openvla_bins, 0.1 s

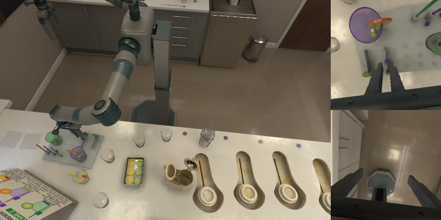R -749 -537 1310, -1 55 84, 9 -83 55, 128. L -541 163 1211, 6 56 82, -98 -11 15, 17. Base. Camera 1202, 1 -55 -83

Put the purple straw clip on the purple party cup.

128 128 128 128 128 128 255 128 128 128 128 128 128 34 128 128 128
